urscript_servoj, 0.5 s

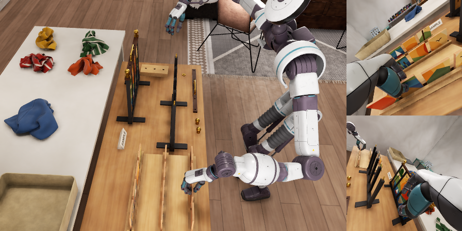R joints 96 87 -56 117 105 -57 -14, 619 -380 436, 12 11 -99, 73 67 17, 41, tips 21 27 153, 30 88 155, 6 88 154. L joints 23 46 17 103 55 -69 -10, 631 565 108, 3 -1 -100, -99 14 -3, 3, tips 22 -46 153, 30 -68 154, 6 -69 154. Torso joints 440. Base. Camera 884 1494 1453, -11 -73 -67, -99 11 4
servoj([1.6715, 1.5113, -0.9722, 2.0427, 1.8381, -0.9872, -0.2435]) # right
rq_move(168) # right
set_thumb([0.021, 0.027, 0.153]) # right
set_index([0.030, 0.088, 0.155]) # right
set_middle([0.006, 0.088, 0.154]) # right
servoj([0.4043, 0.8098, 0.2923, 1.8042, 0.9573, -1.2038, -0.1751]) # left
rq_move(249) # left
set_thumb([0.022, -0.046, 0.153]) # left
set_index([0.030, -0.068, 0.154]) # left
set_middle([0.006, -0.069, 0.154]) # left
set_torso([0.440])
set_base([0.000, 0.000, 0.0000])

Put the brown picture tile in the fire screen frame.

servoj([1.6713, 1.5128, -0.9722, 2.0435, 1.8392, -0.9864, -0.2443]) # right
rq_move(167) # right
set_middle([0.006, 0.088, 0.155]) # right
servoj([0.5689, 0.8908, 0.2306, 1.8345, 0.9889, -1.3309, -0.0692]) # left
rq_move(255) # left
set_thumb([0.024, -0.062, 0.147]) # left
set_index([0.029, -0.057, 0.150]) # left
set_middle([0.006, -0.064, 0.152]) # left
set_base([0.000, 0.000, 0.0003])
